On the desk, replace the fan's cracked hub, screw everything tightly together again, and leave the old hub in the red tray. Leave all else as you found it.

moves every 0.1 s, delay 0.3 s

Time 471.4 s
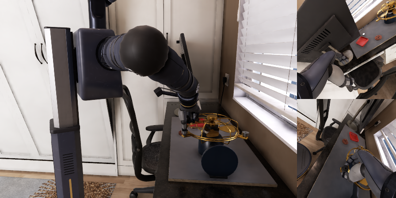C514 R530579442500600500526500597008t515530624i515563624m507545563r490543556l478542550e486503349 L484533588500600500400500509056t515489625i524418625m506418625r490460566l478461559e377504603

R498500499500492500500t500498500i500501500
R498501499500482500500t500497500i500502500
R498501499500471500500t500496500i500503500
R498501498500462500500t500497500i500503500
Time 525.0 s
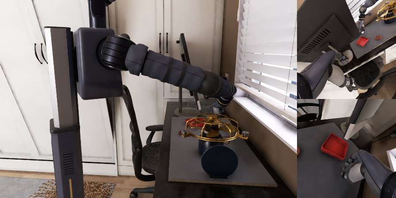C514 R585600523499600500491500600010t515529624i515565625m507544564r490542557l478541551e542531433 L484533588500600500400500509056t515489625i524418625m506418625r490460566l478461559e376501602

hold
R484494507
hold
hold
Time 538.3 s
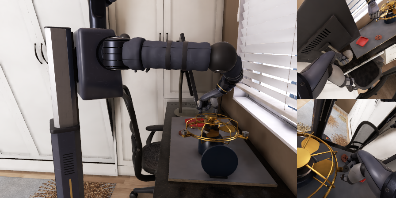C514 R564579487499600501409499542019t515523624i515571625m507543574r490540566l479539559e544507410 L484533588500600500400500509056t515489625i524418625m506418625r490460566l478461559e376502603

R492500500499446499500e497505558
R493500499499455500500e496504549
R493500499499466500500e496504540
R493501499499480499500
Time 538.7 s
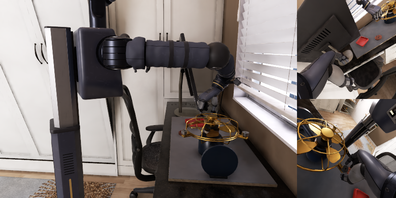C514 R564579487499600501410500456019t515523624i515571625m507543574r490540566l479539559e546506432 L484534588500600500400500509056t515489625i524418625m506418625r490460566l478461559e376502602

hold
hold
hold
hold
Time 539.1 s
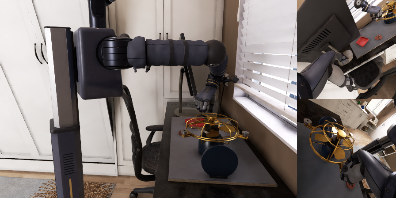C514 R564579487500600500428500431019t515523624i515571625m507543574r490540566l479539559e546504436 L484533588500600500400500509056t515489625i524418625m506418625r490460566l478461559e376501602

R494501499
R494501499500498501500
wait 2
Rt500505500i500496500
R493501500500499500500
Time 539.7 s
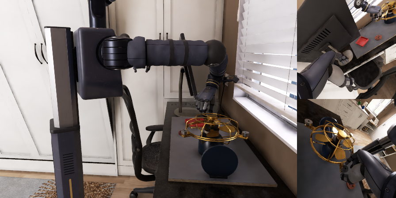C514 R564579487499600500428499431019t515523624i515571625m507543574r490540566l479539559e546504437 L484533588500600500400500509056t515489625i524418625m506418625r490460566l478461559e376501602

Rt500505500
R493500499t500504500i500496500
R493500499500499500500t500503500i500496500
R493501499500501500500t500499500i500496500
R493501499500510501500t500505498i500497499r500500499
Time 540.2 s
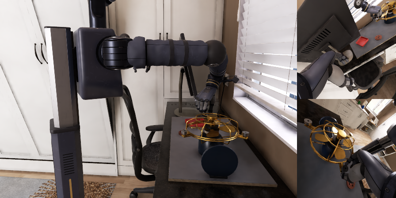C514 R564579487500600500427500431012t515528624i515567625m507543574r490540566l479539559e546504437 L484533588500600500400500509056t515489625i524418625m506418625r490460566l478461559e376501602

R492501499499521501500t501513496i502490497m500500498r500500497l500500498
R492501499500534500500t502520493i503484494m500500497e499514505
R492501499500545500500i503484494m500500497r500500497l500500497e500512497
R493500499500550500500t503519494i502484494m500500497r500500497e500512489
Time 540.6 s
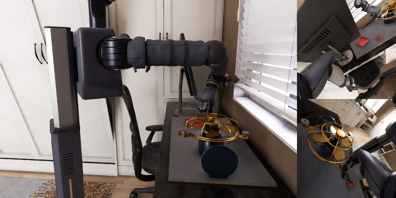C514 R564579487500600500419500442009t515529624i515564625m507543574r490540566l479539559e546506434 L484533588500600500400500509056t515489625i524418625m506418625r490460566l478461559e376501602

R494500499500551500500m500500497r500500497l501501498e499513482
R496500498500552500500t504519494m500500497r500500497l501501498e497510476
R498500498500553499500m500500497r500500497l500501498e496507474
R498500498500553499500e494503473
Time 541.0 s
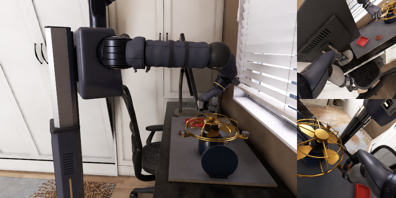C514 R564579487500600499400500508007t514531624i516563624m507543570r490540562l479540556e546507420 L484533588500600500400500509056t515489625i524418625m506418625r490460566l478461559e376501602

R498500498501553499500i502484495m500500497r500501497l500500498
R498500499500551499500e494494482
R498500499500548500500m500501498l500501498
R498500499500539499500e500487501
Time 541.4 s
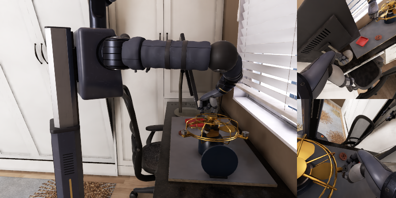C514 R564579487500600499428500570007t514531624i516563624m507543567r490540559l479541554e543506404 L484534588500600500400500509056t515489625i524418625m506418625r490460566l478461559e376502602

R497500499500529499500t505518494m500501498r500502499
R497500499499524499500e506485516
R496501499499522499500
R495501499499522500500e508490521
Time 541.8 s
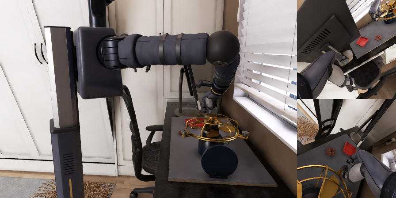C514 R564579487499600500490500599008t514531624i515564625m507544564r490541557l478542551e538499392 L484533588500600500400500509056t515489625i524418625m506418625r490460566l478461559e376501602

R494502499499522500500e507500515
R494502499499522500500e507512511
R495502499499523500500e508521510
R496501500499523500500e508524509
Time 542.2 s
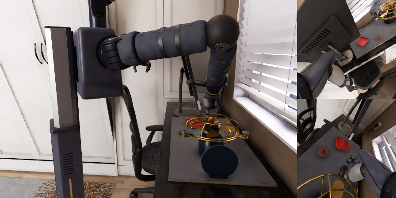C514 R564579487499600500528500596008t516531624i515564625m507545562r490542556l478542551e537490393 L484533588500600500400500509056t515489625i524418625m506418625r490460566l478461559e376501602

R496501500500525500500t501518494i503483494r499501499e509522514
R497501500500534500500e512519523
R498501500499543500500
R498500500499549500500
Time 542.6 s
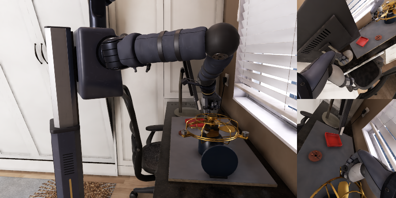C514 R564579487500600500555501584008t517531624i515564625m507545562r490542556l478542551e537498390 L484533588500600500400500509056t515489625i524418625m506418625r490460566l478461559e376501602

R498500500500551500500e519509552
R498501500499552499500
R499500500499553500500e514512559
R499500500499553500500
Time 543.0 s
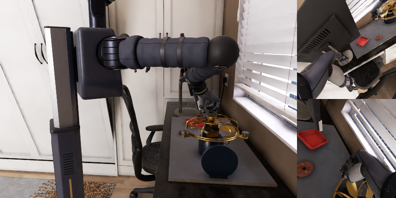C514 R564579487499600500593501537008t516531624i516563625m507545562r490543556l478542551e540504397 L484533588500600500400500509056t515489625i524418625m506418625r490460566l478461559e376501602

R499500500499553500500e506514552
R498500500499554501500e503506551
R498500500499553501500e501492550
R498500499499543500500e500483544
